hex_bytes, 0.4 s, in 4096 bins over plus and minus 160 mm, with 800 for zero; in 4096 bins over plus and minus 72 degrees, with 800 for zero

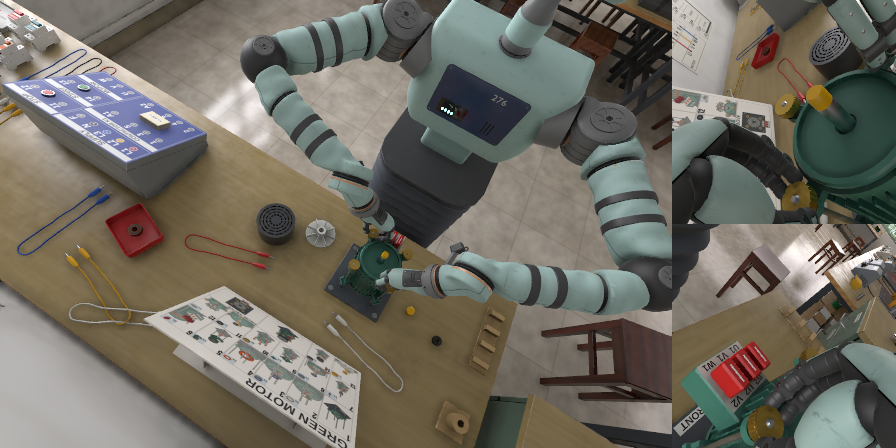R 195 685 323, -2 100 0, 91 2 -41, 18, tips 10 24 104, 20 55 105, 5 54 105. L 231 686 192, 2 100 0, 99 -2 -15, 18, tips 15 -25 104, 20 -56 105, 5 -55 105. Base. Camera 1659, 13 89 44, 99 -15 0

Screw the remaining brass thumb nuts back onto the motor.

80D8038117FC819CC7F927FA80E7F28008008008027F67F17F17EE7F78027F5CCBF57800800800800800800800800800800800800
